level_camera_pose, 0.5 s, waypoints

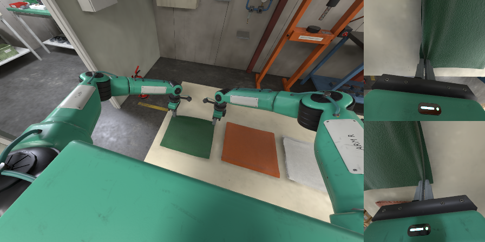R 213 663 457, -6 98 -17, 30 18 94, 4. L -51 663 523, -4 98 -17, -29 -18 -94, 4. Base. Head 17 54. Camera 1489, 0 82 58, 100 0 0
R553666364494598483530518594004 L487666381496598483471482406004 B500500500 E500500

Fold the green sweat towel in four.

R554667366496599486530515594000 L488668383496599485471485406000
